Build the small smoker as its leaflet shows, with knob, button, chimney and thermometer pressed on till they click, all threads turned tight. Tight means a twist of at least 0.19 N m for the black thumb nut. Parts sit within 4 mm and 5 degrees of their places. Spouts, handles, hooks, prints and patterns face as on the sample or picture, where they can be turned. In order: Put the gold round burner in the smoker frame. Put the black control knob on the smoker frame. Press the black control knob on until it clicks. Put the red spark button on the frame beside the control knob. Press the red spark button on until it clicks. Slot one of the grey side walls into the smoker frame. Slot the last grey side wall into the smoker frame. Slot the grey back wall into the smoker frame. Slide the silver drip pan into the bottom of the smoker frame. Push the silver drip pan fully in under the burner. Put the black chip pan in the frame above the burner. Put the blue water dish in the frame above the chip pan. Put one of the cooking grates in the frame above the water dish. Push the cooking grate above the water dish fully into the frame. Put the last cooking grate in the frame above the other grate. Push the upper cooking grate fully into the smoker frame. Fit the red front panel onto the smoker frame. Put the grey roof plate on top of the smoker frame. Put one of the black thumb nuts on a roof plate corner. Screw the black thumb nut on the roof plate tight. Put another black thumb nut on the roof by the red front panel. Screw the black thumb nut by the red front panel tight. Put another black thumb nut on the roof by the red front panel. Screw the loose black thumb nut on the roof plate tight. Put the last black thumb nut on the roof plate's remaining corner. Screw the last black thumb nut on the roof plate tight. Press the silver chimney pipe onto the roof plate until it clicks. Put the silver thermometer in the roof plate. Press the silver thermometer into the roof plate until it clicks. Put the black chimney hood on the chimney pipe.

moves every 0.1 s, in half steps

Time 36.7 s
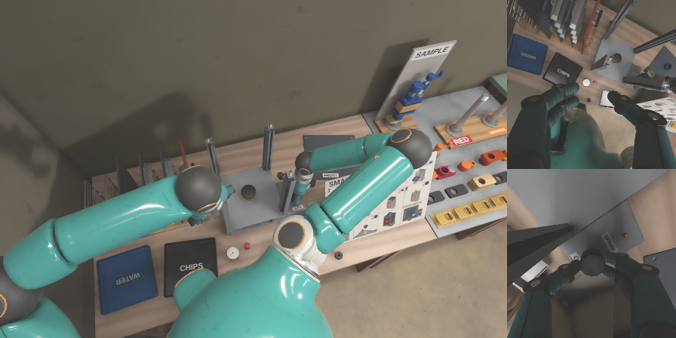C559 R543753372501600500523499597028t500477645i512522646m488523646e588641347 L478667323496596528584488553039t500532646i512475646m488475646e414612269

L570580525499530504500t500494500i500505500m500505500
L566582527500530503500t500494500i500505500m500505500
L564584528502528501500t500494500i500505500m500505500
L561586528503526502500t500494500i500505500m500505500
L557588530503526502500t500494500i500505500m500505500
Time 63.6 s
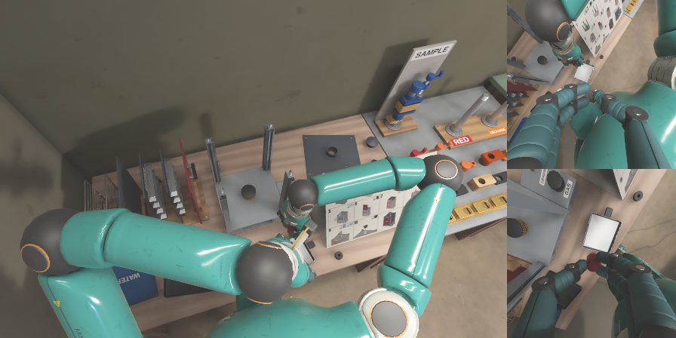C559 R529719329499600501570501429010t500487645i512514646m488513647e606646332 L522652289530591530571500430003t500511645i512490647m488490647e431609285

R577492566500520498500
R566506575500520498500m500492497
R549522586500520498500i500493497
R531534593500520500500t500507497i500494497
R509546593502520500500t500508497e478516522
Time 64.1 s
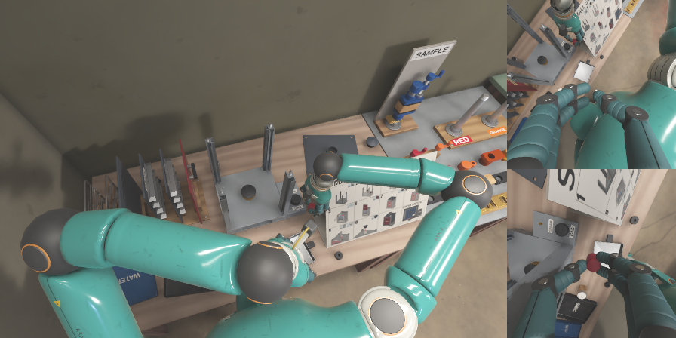C559 R548722351500600500554500416011t500486645i512514646m488513647e617649325 L522652289530591530571500430003t500511645i512490647m488490647e431609285

R495552590502520500500t500509496i500493497m500491496e465522533
R482556583502518500500t500512495i500491497m500489496e457532539
R474562578502518500500t500514494i500490496m500488495e449538542
R468564576502520500500t500515494i500489496m500487495
R464570571500520500500
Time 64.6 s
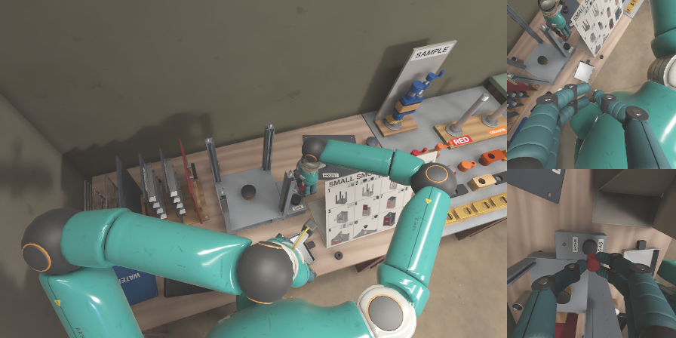C559 R544738373501600500538500408010t500486645i512514646m488513647e604657336 L522652289530591530571500430003t500511645i512490647m488490647e431609285

R463566565502516500500t500514494
R463562557502514500500
R471548544
R480530529502504500500
R489516515t500511495i500492497m500490496
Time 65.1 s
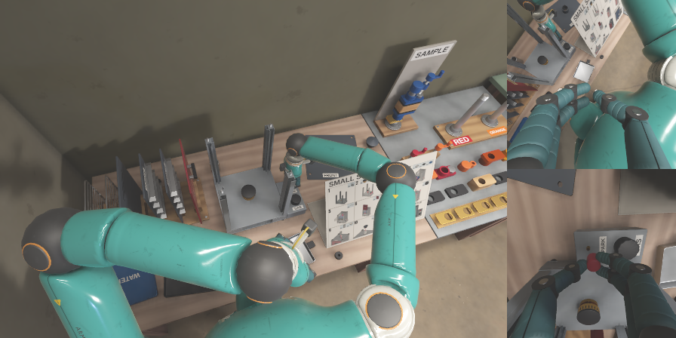C559 R536752387501600500529500404010t500487645i512514646m488513647e590668342 L521652290530591530571500430003t500511645i512490647m488490647e431609285

R496506506t500508497i500493498m500492497
hold
hold
Rt500509496
R500500500
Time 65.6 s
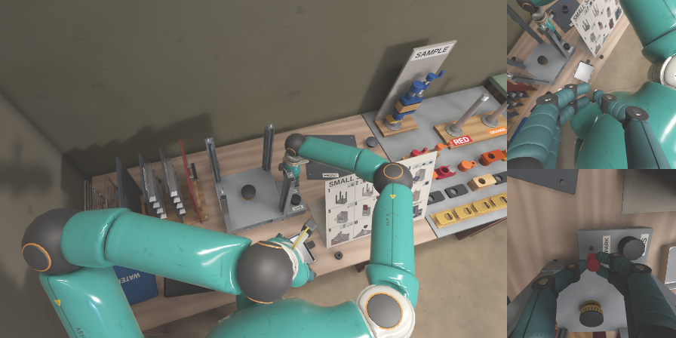C559 R535753388501600501529500404011t500486645i512514646m488513647e590669343 L522652289530591530571500430003t500511645i512490647m488490647e431609285

hold
hold
R508512505
R515522507
R514524505
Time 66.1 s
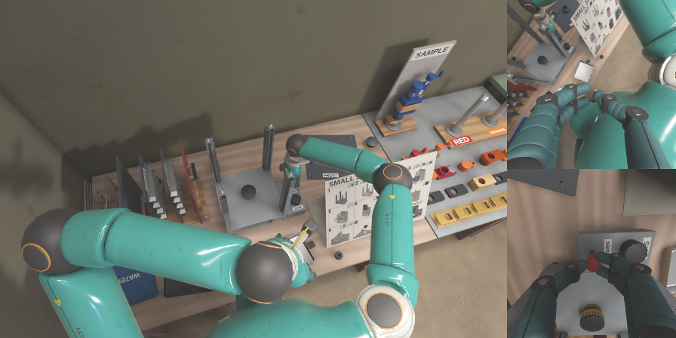C559 R537755388501600501529500404011t500486645i512514646m488513647e590670342 L521652289530591530571500430003t500511645i512490647m488490647e431609285

R508518503
R502514500
R500510500
R500506500
R500504500
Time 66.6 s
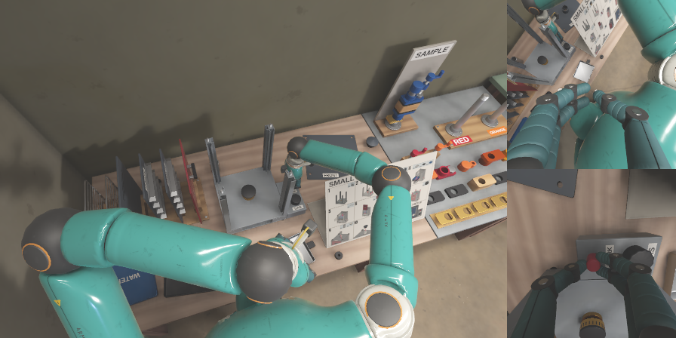C559 R538758389501600501529500404011t500486645i512514646m488513647e590672342 L521652289530591530571500430003t500511645i512490647m488490647e431609285

hold
R500502500
hold
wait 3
R500502500t500507497i500494498m500493498
Rt500502499i500498499m500498499
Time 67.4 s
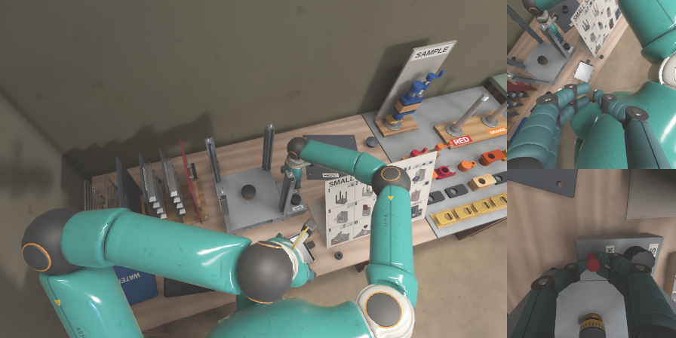C559 R538759389501600501529500404011t500486645i512514646m488513647e590672342 L522652289530591530571500430003t500511645i512490647m488490647e431609285

Rt500499500i500501500m500501500
Rt500498500i500502500m500502500
Rt500497500i500504500m500503500
Rt500496500i500505500m500504500
Rt500496500i500505500m500506500
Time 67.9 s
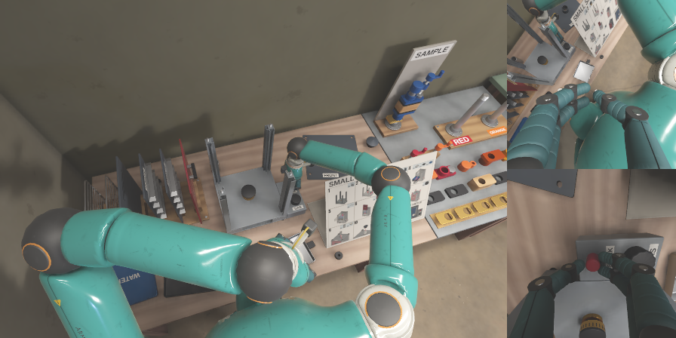C559 R538759389501600501529500404020t500481645i512519646m488517647e590673342 L522652290530591530571500430003t500511645i512490647m488490647e431609285

Ri500502500m500504500
hold
hold
hold
R500490500e496488500
R500480500e498482500
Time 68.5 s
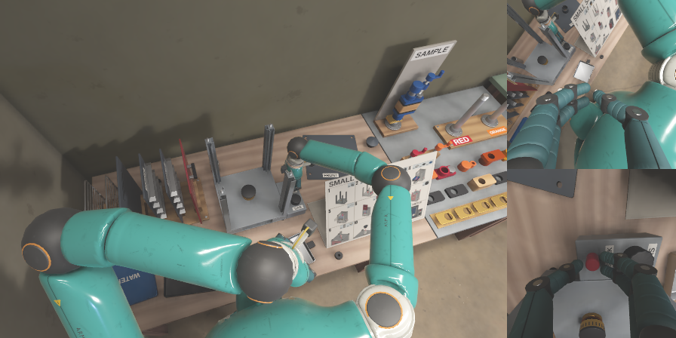C559 R538759389501600500529500404024t500479645i512520646m488520647e590672342 L522652290530591530571500430003t500511645i512490647m488490647e431609285

R500474500
R500482496
R500486500
hold
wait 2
Rt500505500i500496500m500494500
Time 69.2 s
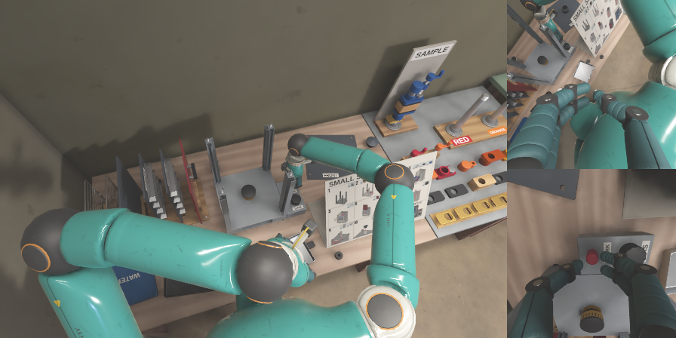C559 R538754389501600501529500404024t500479645i512520646m488520647e590669342 L522652289530591530571500430003t500511645i512490647m488490647e431609285

hold
Rt500505500i500496500m500494500
Rt500505500i500496500m500494500
Rt500505500i500496500m500494500
Rt500505500i500496500m500494500
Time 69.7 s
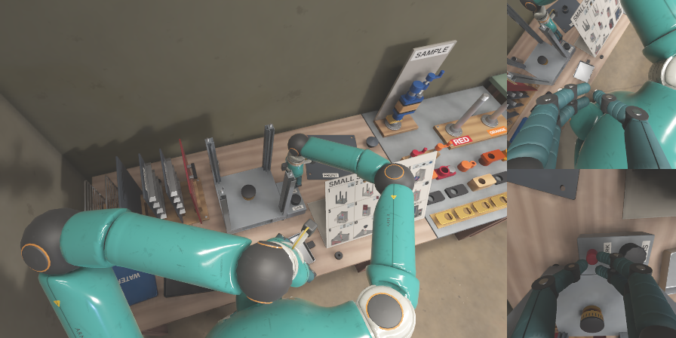C559 R538754389501600501529500404009t500487646i512514646m488512647e590669342 L522652290530591530571500430003t500511645i512490647m488490647e431608285

Rt500505500i500496500m500494499
Rt500505500i500496500m500494499
Rt500505500i500495500m500496500
Ri500495500
R500502500i500495500
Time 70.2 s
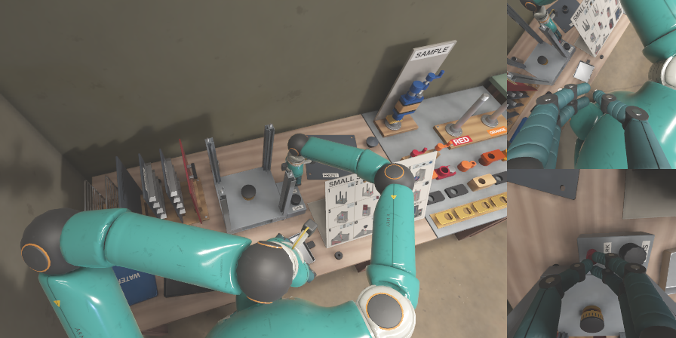C559 R538754389501600501529500404000t500494646i512509646m488505647e590669342 L522652290530591530571500430003t500511645i512490647m488490647e431608285

R500508500i500499500
R500514500t500510495i500494497m500492496
R500516500t500518490i500488494m500485493
R502518498t500530479i500478487m500475485
R502522496t500530478i500478487m500475485
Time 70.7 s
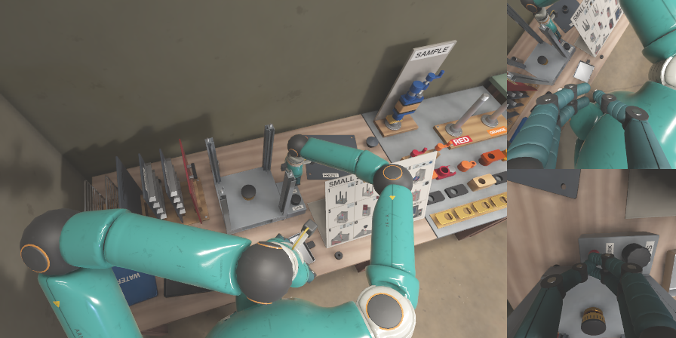C559 R538756389500600502528502404000t500498643i512502644m488501645e590670342 L521652289530591530571500430003t500511645i512490647m488490647e431608285

R502526494
R505528490t500526481m500480487
R505530488t500524483m500482488
R505530486
hold
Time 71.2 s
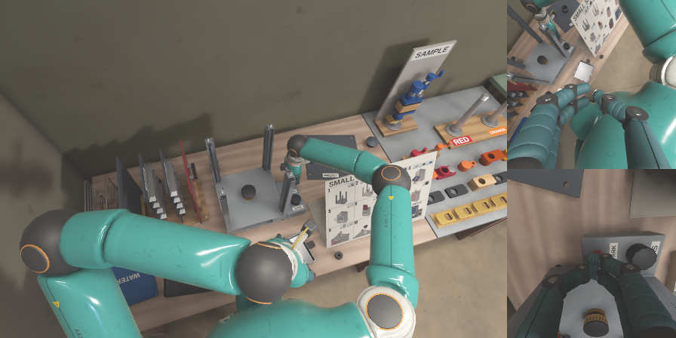C559 R537756390500600503528503404000t500502640i512500643m488496643e589671342 L521652289530591530571500430003t500511645i512490647m488490647e431609285

R507530487m500483489
hold
Rt500523484i500484490
Rt500522483m500484490
hold
Ri500485491
R507530485t500521483m500485490
R505532484i500486491
